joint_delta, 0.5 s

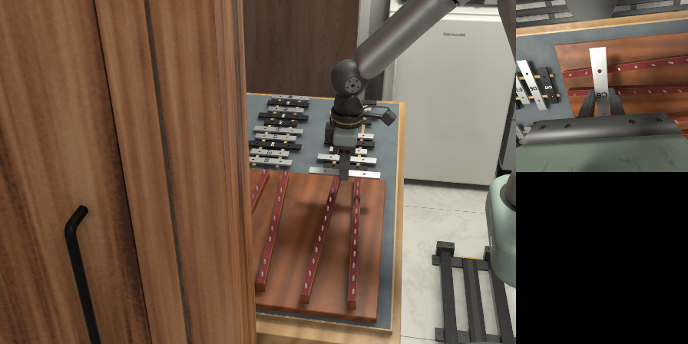R joints 11 18 22 118 -10 46 16, 466 61 966, 0 0 -100, -3 100 -1, 24. Torso joints 514. Base. Camera 359 1256 1714, 21 -82 -53, -97 -23 -3

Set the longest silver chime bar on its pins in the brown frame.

R349541516443479523672497
